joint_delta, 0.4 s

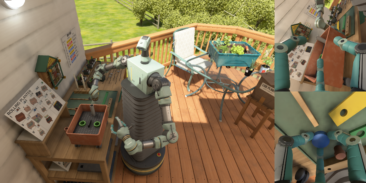R joints 40 56 -72 110 -151 92 36, 372 -300 825, -1 0 -100, -99 16 1, 35, tips 0 -25 146, 23 13 146, -23 13 146. L joints 17 44 -21 97 -72 91 130, 390 155 1076, -11 -99 0, -86 10 -50, 67, tips 0 42 146, 36 -21 147, -36 -21 146. Torso joints 489. Base. Camera 752 900 1999, -47 -64 -61, -81 58 1

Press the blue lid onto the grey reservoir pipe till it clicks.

R522513501533502531502485t500510496i487493494m513493495 L500500500500500500500501i500500500m500500500 B500500500
